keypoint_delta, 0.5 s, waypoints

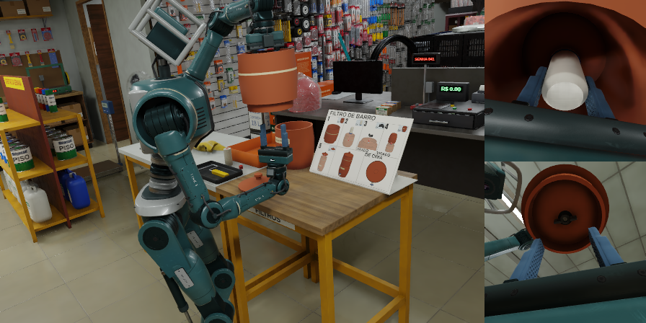R 70 311 1284, -1 -100 1, 85 -1 -52, 66. L 68 126 1283, 0 100 -1, 97 0 23, 53. Base. Camera 643, -3 31 95, 99 11 0

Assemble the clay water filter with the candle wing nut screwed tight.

R498481498507500495494500505 L498494500490500498509500502 B500500500
